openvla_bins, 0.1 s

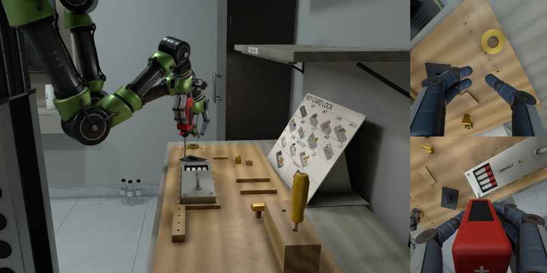R -67 -61 1171, 2 97 25, -31 24 -92, 35, tips 0 -24 144, 12 29 146, -12 27 146. L -24 -16 1423, 0 96 28, 61 -22 76, 21, tips 0 20 145, 12 -19 146, -12 -19 146. Base. Camera 465, 0 -96 -27

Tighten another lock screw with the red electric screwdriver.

138 126 128 128 131 129 41 128 128 128 128 128 128 128 128 128 128 128 128 128 128 128 43 128 128 128 128 128 128 128 128 128 128 128 128
